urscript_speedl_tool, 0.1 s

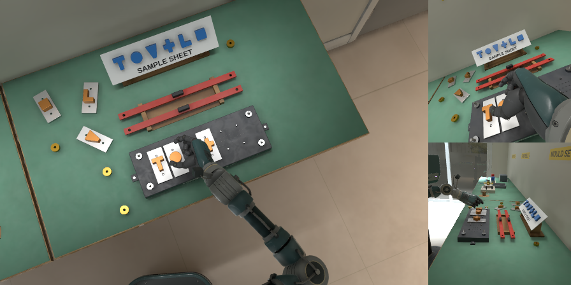R -119 1358 353, -81 58 13, 15 0 99, 35, tips 15 12 124, 15 80 125, 6 43 74, -10 41 65, -21 39 59. Base. Camera 1485, 0 96 27, 100 0 0

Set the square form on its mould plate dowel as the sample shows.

speedl(in_tool([-0.004, -0.005, -0.011, 0.00, 0.00, 0.00]), a=5)
rq_move(163)
set_thumb([0.000, 0.000, 0.000])
set_index([0.000, 0.000, 0.000])
set_middle([0.000, 0.000, 0.000])
set_ring([0.000, 0.000, 0.000])
set_little([0.000, 0.000, 0.000])
set_base([0.020, 0.026, 0.00])
